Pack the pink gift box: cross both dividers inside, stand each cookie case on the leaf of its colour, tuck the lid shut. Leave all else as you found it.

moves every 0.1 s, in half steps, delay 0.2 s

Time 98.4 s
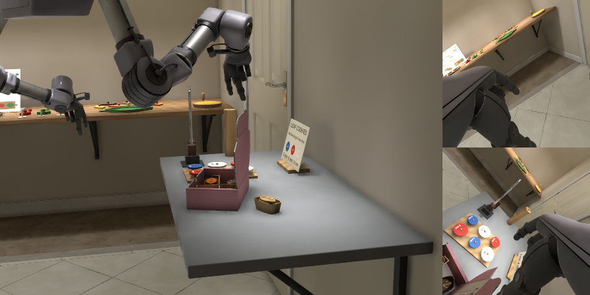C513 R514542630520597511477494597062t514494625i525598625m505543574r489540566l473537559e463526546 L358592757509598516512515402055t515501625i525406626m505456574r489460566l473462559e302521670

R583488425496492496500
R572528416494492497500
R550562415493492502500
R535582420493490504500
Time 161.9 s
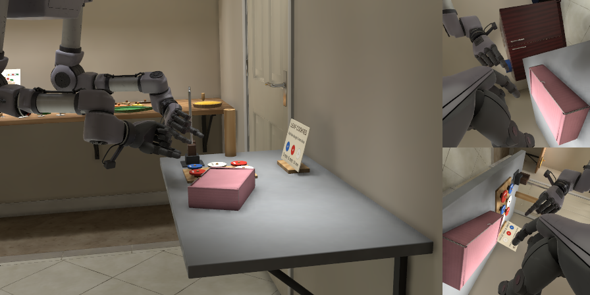C513 R467580591593536502497501600042t515508624i524586626m505544574r489540566l473538559e349535580 L476581647582546466536505593042t515493625i524414626m505457574r489460566l473463560e369537692

done
